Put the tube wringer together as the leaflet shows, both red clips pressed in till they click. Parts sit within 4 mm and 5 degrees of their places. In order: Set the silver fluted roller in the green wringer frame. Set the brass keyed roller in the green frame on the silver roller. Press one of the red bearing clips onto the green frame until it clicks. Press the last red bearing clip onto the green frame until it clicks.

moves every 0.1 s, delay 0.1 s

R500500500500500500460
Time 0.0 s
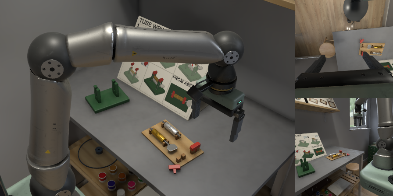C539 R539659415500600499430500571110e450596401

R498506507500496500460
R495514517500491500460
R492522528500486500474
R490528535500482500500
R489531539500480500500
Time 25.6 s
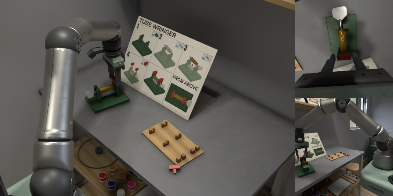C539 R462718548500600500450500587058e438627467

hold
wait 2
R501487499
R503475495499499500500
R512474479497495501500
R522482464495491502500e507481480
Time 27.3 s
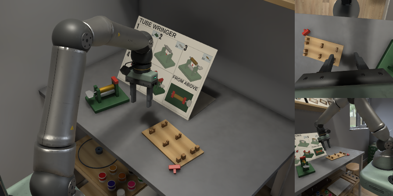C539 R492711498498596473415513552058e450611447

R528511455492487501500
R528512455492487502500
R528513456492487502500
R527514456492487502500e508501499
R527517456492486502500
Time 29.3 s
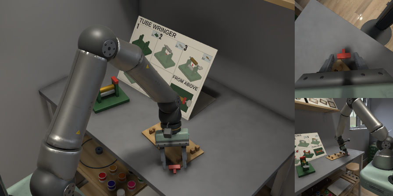C539 R519738449510589456401512503058e465614445

R500500500500500500460
R500500500500500500460
R500500500500500500461
hold
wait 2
R500487500
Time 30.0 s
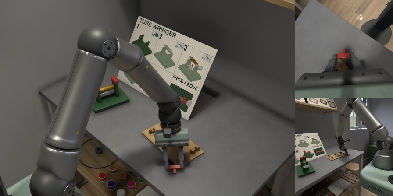C539 R519737449510589456401512503039e465614445

R498473502501501500500
R490466511504502498500
R482467521507504497500
R475473528510507495500
R472480532512509494500
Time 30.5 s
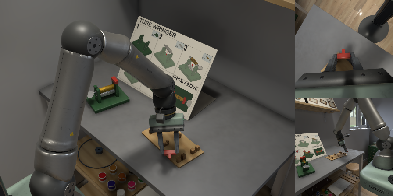C539 R514723456511592463402516509039e458607437

R470484535513510494500
R469487535513510494500
R470488535514509494500
R470489536514509494500
R469490536514509494500
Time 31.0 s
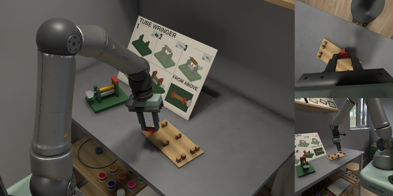C539 R497714475519597485408523532039e446601427

R469490537514509494500
R469491536513509494500
R470492536514510494500
R470493536514510494500
R470493535514509494500
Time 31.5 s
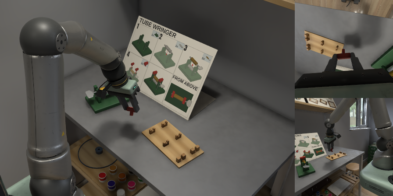C539 R480710495530595506419522554039e439599424

R469494536514509494500
R469494536514509494500e479504511
R470495536513509494500
R469496536513509493500
R470498535514510493500
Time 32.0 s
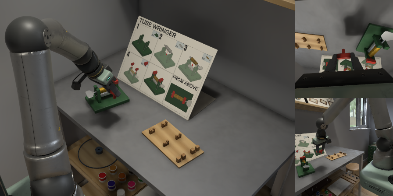C539 R464706515543587523432515572039e429600429

R469499535514510494500
R470501535514509494500
R471505534514509494500
R476511527511507495500
R484514518507504496500
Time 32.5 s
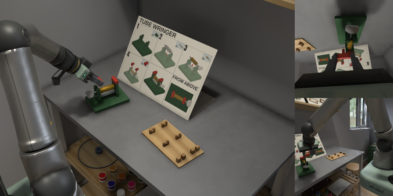C539 R447708534558574534447503585039e412609441

R493510509504502498500
R498503503
hold
hold
R499504499499500500500
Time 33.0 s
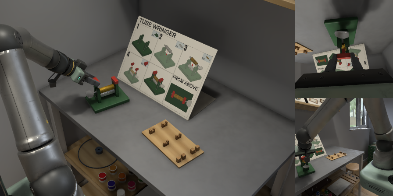C539 R444711538561570536449500586039e405614445

R499507499
R499509500
R500510500
R500511500
R500512500
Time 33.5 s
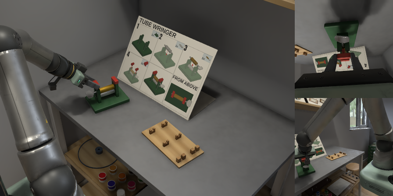C539 R444715538561571536449500586039e403615447

R500510500
R500509499
hold
R500509499
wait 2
R500504499
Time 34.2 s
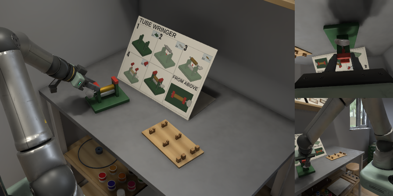C539 R444717538562570536449500586039e402617448

R500500499
R500499499
hold
hold
R500499499499500500519
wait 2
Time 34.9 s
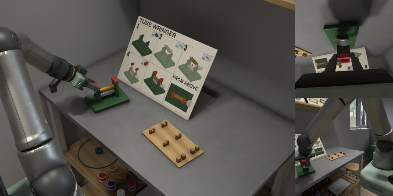C539 R444717538562570536450500586050e402617448

hold
R500500500
hold
hold
R500486500
R499471499
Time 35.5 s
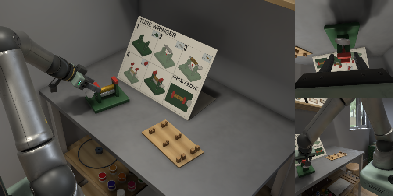C539 R444717538562570535450501586058e402617448

R493460496
R487457493
R486460492
R489469493
R493484496
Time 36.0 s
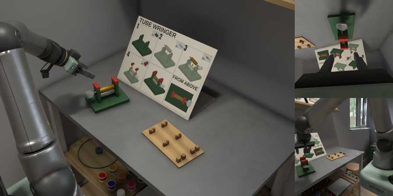C539 R440696535561570536449500586058e409608437

R498495499
hold
hold
hold
hold
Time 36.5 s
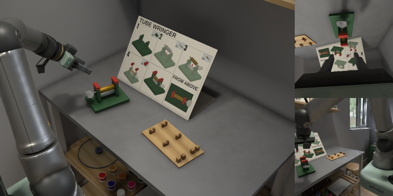C539 R438692534562570536450501586058e409606435

hold
hold
hold
hold
hold
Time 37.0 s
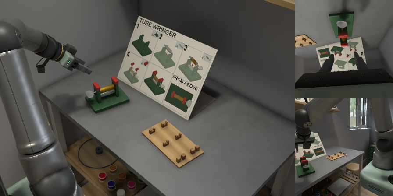C539 R438692534562570536450501586058e409606435

done
